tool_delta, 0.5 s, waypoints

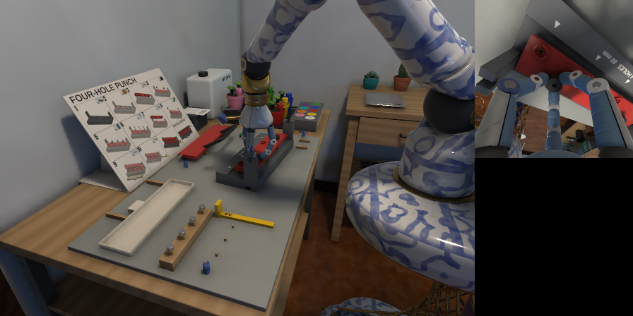R 43 371 750, 0 100 -1, 39 1 92, 19, tips 0 -17 147, 16 8 146, -15 9 146. Base. Camera 453, -1 45 89, 100 3 0

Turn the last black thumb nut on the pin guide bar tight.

R501502500499501626486t500513494i484492491m515491491 B500500500
